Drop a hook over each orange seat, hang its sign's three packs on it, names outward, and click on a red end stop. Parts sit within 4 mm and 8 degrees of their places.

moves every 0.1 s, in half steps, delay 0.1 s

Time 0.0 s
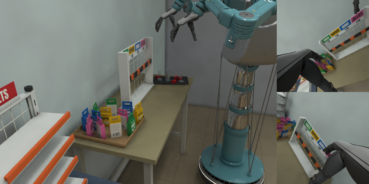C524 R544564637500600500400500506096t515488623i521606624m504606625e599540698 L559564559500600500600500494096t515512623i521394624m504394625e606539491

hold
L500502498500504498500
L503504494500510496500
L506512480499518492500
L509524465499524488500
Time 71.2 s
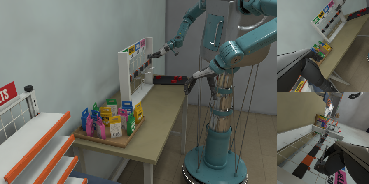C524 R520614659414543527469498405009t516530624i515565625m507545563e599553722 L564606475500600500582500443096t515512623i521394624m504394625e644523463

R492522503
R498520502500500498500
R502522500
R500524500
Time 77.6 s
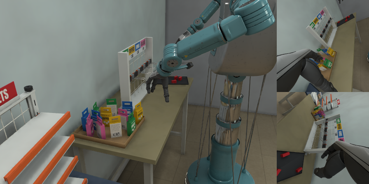C524 R576606689465585539421496438024t515520624i515574626m506543574e655512696 L516606477500600500549500413096t515512623i521394624m504394625e588523433

B504550419
B504550420
B503548423
B503546426
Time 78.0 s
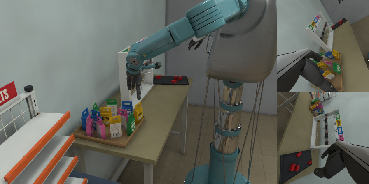C524 R600606678476585547409496459024t515520624i515574626m506543574e679513666 L491606488500600500527500404096t515512623i521394624m504394625e550524428

B503543430
B502540436
B502536442
B502532449
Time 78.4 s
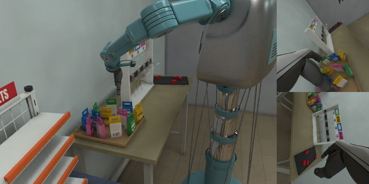C524 R619606665486585551402496479024t515520624i515574626m506543574e694513636 L473606501500600500506500400096t515512623i521394624m504394625e517524430

B501527456
B500522465
B500516474
B500511483
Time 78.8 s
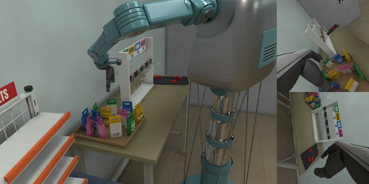C524 R628606655492585552400496491024t515520624i515574626m506543574e699512615 L463606511500600500494500400096t515512623i521394624m504394625e496524436

B500505492
hold
hold
hold
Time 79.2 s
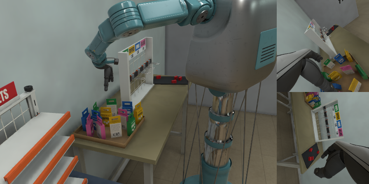C524 R630607654494585552400497494024t515520624i515574626m506543574e700512610 L462606513500600500492500400096t515512623i521394624m504394625e492523437

hold
hold
hold
Li501500500
Lm501500500
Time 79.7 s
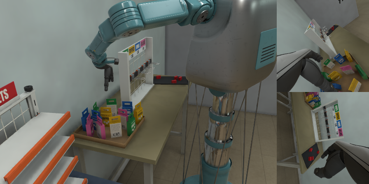C524 R630607654494585552400497494024t515520624i515574626m506543574e700512610 L462606513500600500492500400096t515512623i521394624m504394625e492523437

Li502500500m502500500
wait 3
Li501500500
hold
L504502502500502502500t500496501i500507501m500504500
L513504509497506506500t500491501i500513501m500510500
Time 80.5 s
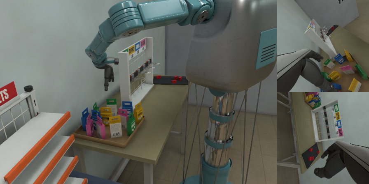C524 R630607654494585552400497494024t515520624i515574626m506543574e700512610 L462606513500600500492500400096t515512623i524395624m506394625e492523437

L530510519497510510500t500489501i500513501m500512500
L553520533499516516500t500489500i500505500m500512500
L571528542502520518500t500495500i500503500m500505500
L578534545506524519500i500501500m500501500
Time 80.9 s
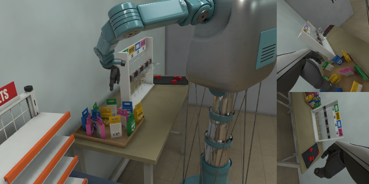C524 R630607654494585552400497494024t515520624i515574626m506543574e700512610 L470609518491600499483498402077t515499624i524408626m506407625e491524438

L577540543510526519500t500490501i500507500m500505500
L573546540512526519500t500498500i500499500m500501500
L565552536512526519500t500491500i500503500m500504500
L556558531510524523500t500503500i500498500m500499500
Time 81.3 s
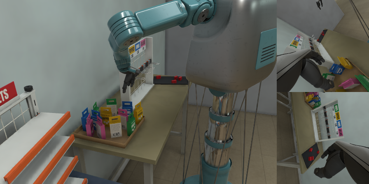C524 R630607654494585552400497494024t515520624i515574626m506543574e700512610 L485618527478597510465501406068t515494625i524411626m506410625e491531440

L548566524510522525500t500503500
L538570519512520525500
L527570512512516525500
L514560505508510521500
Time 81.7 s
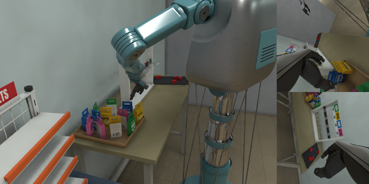C524 R630607654494585552400497494024t515520624i515574626m506543574e700512610 L494632532464591521451501413071t515496625i524410626m506410625e492545443

L506542501505504514500
L500520500503502508500
hold
hold
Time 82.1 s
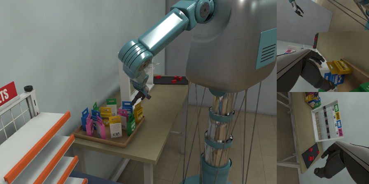C524 R630607654494585552400496494024t515520624i515574626m506543574e700512610 L495639533457587526448500415071t515496625i524410626m506410625e498555443

L499494508500502504500
L500488518497504506500
L504482522498506502500
L506482523500504498500
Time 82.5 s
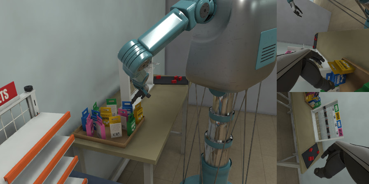C524 R630607654494585552400496494024t515520624i515574626m506543574e700512610 L495638535456586526446498416071t515496625i524410626m506410625e497555444

L503500514500502496500
L501520506500500496500
L500520502
hold
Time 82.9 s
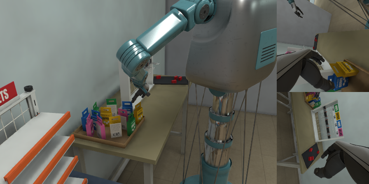C524 R630607654494585552400497494024t515520624i515574626m506543574e700512610 L496639538458587527445500416071t515496625i524410626m506410625e496555446

hold
hold
L502516500
L502532500502498500500
L502548500
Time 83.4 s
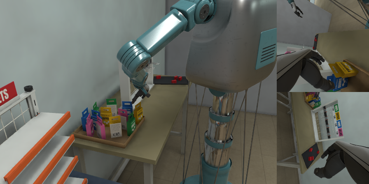C524 R630607654494585552400497494024t515520624i515574626m506543574e700512610 L496640538458587527445500416071t515496625i524410626m506410625e496557447

L500558500
L500558498
L500548500t500499500i500502500m500503500
L502538500t500497500i500504500m500505500
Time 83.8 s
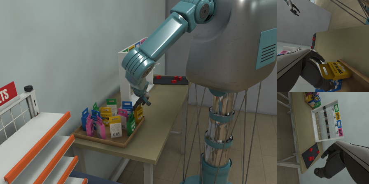C524 R630607654494585552400496494024t515520624i515574626m506543574e700512610 L496651538458586527446500416071t515496625i524410626m506410625e500564449

L502530500
L500518498t500497500i500503500
L500506500t500499500i500500499
Lt500496500i500502500m500503500
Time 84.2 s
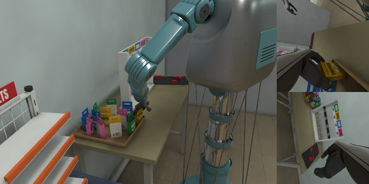C524 R630607654494585552400497494024t515520624i515574626m506543574e700512610 L496658538458586527446500416065t515494625i524414626m506414625e502568452

Lt500497500i500503500
Lt500497500i500506500m501505500
Lt500497500m501505500
Lt500496500i500505500m500505500
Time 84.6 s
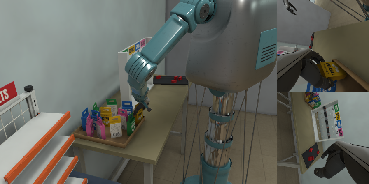C524 R630607654494585552400497494024t515520624i515574626m506543574e700512610 L496658538458586527446500416058t516491625i524417625m506417625e502568452

Lt500501500i500505500m500501500
Lt500499500i500501500m500501500
Lt500495500i500501500m500502500
Lm500502499
Lt500494499m500503499
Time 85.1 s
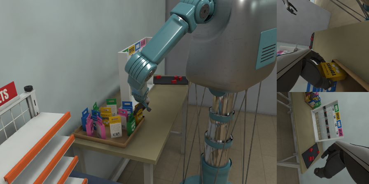C524 R630607654494585552400497494024t515520624i515574626m506543574e700512610 L496658538458586527446500416055t516490625i524420625m507420626e502568452

Li500503500
hold
Lt500495500
hold
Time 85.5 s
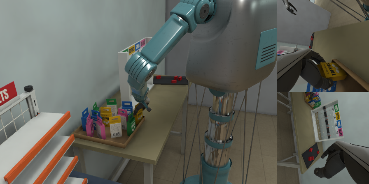C524 R630607654494585552400496494024t515520624i515574626m506543574e700512610 L496658538458586527446500416054t516490624i524421625m507420625e502568452

L500498500
L500482500
L500460500
L500436500
